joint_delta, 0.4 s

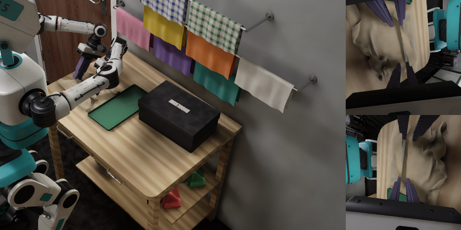R joints 90 2 -103 47 125 -105 -42, 438 -35 37, -58 3 -81, 81 -5 -58, 18. L joints 91 10 -103 52 121 -108 -51, 446 107 40, -58 3 -81, -81 5 58, 18. Torso joints 277. Base. Camera -542 -1353 1480, 55 46 -70, 69 -72 7

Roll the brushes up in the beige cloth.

R527534487591459583533500 L516535502581456578529500 T503 B500500500
